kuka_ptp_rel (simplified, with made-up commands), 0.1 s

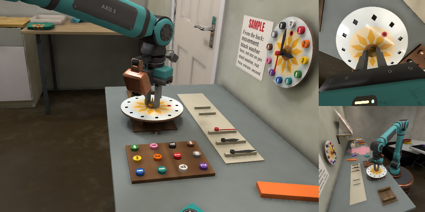R joints -27 -4 114 0 70 168, 533 246 65, 0 0 -100, 64 -77 0, 24. Base. Camera 288 -531 414, 30 86 -41, 95 -31 5

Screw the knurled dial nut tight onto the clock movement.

PTP_REL {A1 0.05, A2 0.06, A3 -0.05, A4 0.11, A5 0.11, A6 -0.09}
GRIP(39.1)
